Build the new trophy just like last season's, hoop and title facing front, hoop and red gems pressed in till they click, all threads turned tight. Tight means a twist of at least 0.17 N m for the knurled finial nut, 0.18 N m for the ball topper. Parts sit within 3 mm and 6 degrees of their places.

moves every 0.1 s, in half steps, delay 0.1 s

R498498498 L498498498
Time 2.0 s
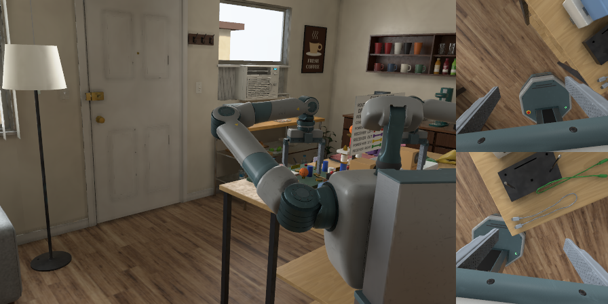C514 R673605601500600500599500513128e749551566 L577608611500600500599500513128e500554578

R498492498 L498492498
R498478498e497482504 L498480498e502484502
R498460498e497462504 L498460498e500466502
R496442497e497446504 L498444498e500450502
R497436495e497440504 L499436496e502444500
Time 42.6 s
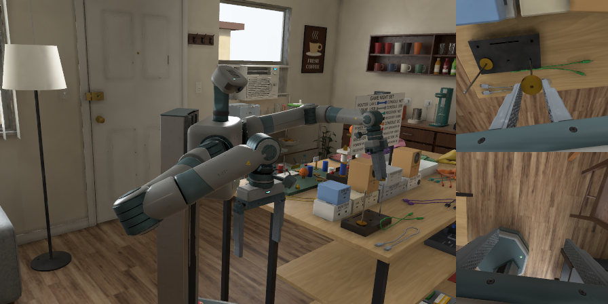C514 R523621480500600500422500437128e448590465 L676625650519596479574500568040e607565729

L510524490
L502526498
L498528502498502498500
L498526502498520500500
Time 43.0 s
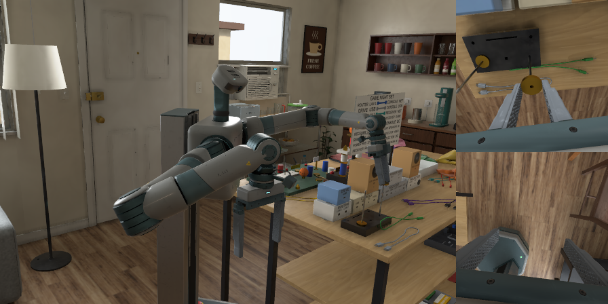C514 R523621480500600500422500437128e448590465 L678629648520596479574500568040e609567726

L498520502498538500500
L498512502500552500500
L498512502500556500500
L496518501500542500500
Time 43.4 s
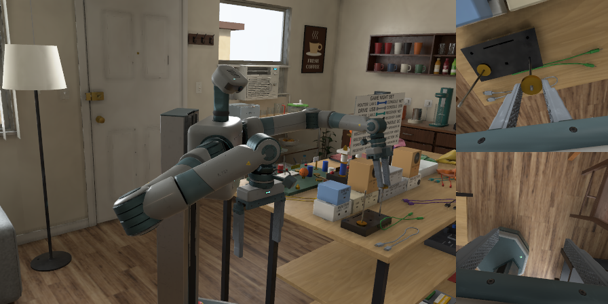C514 R523621480500600500422500437128e447590465 L678632648516596475584500555040e609571727

L498528502
L498548502
L498568502e505532497
L498580502e505536497
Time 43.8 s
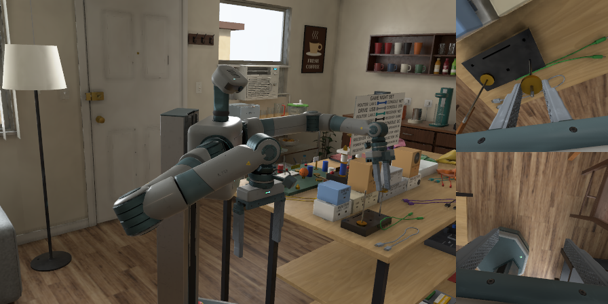C514 R523621480500600500422500437128e448590465 L678638647511596473592500539040e610574726

L498586502e502536498
L498588502
L497590504
L499586504
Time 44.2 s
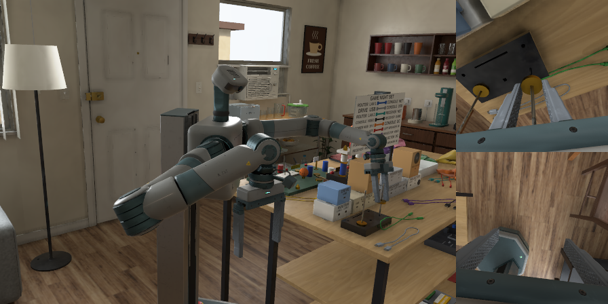C514 R523621480500600500422500437128e447590465 L678650647511596473592500539040e610580726

L499580504
L500564502
L498546502
hold
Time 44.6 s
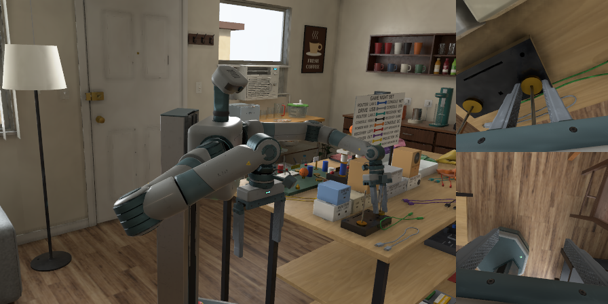C514 R523621480500600500422500437128e448590465 L678664647511596473592500539040e610586725

L498510502
L498502502
hold
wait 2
L498500502500500500516
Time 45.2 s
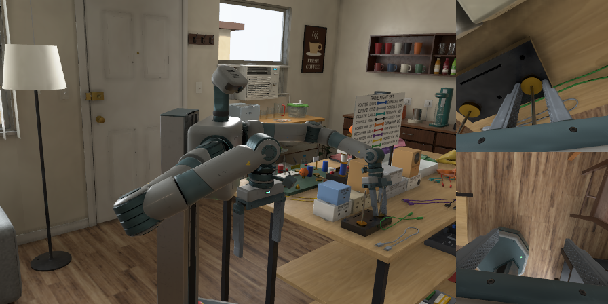C514 R523621480500600500422500437128e448590465 L678666647512596473592500539040e610588725

hold
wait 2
L500496502
L500486502
L500468502
